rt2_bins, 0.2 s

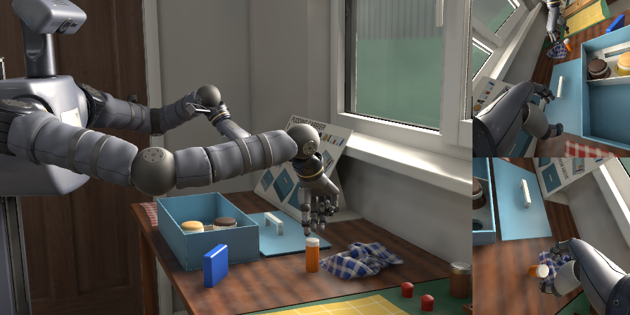R 696 -128 100, -1 -17 -99, 39 91 -16, 52, tips 15 13 125, 24 80 125, 6 81 125, -10 40 67, -22 40 60. L 500 220 168, 0 0 -100, -82 57 0, 53, tips 15 -13 124, 24 -80 125, 6 -81 126, -10 -40 66, -21 -39 60. Base. Camera 614 -1390 508, -7 98 -19, 100 6 -3

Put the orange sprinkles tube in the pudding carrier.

0 128 128 128 128 128 128 117 128 128 128 128 128 128 128 128 128 128 128 128 128 128 128 128 128 128 128 128 128 115 128 128 128 128 128 128 128 128 128 128 128 128 128 128 128 128 128 128
